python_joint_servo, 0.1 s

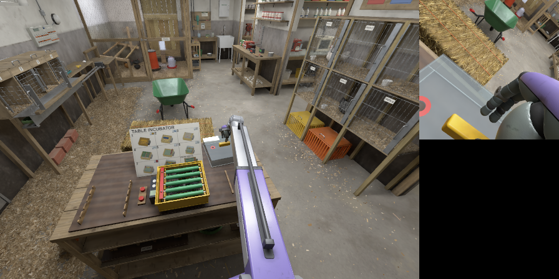R joints 18 90 261 12 -54 -21, 868 -216 997, 0 0 -100, 100 -2 0, 31, tips 15 25 122, 23 70 123, 7 70 123, -8 31 78, -18 32 70. Torso joints 704. Base. Camera 39 145 1696, 75 -23 -62, -29 -96 0
arm.servo_j([0.313, 1.563, 0.261, 0.216, -0.944, -0.365])
arm.gripper.move(0.031)
arm.move_thumb(0.015, 0.025, 0.122)
arm.move_index(0.023, 0.070, 0.123)
arm.move_middle(0.007, 0.070, 0.123)
arm.move_ring(-0.008, 0.031, 0.078)
arm.move_little(-0.018, 0.032, 0.070)
torso.move(0.704)
base.move(0.000, 0.000, 0.000)

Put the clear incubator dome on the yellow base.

arm.servo_j([0.313, 1.556, 0.261, 0.217, -0.937, -0.367])
arm.move_middle(0.006, 0.070, 0.123)
arm.move_ring(-0.008, 0.031, 0.077)
arm.move_little(-0.018, 0.033, 0.071)
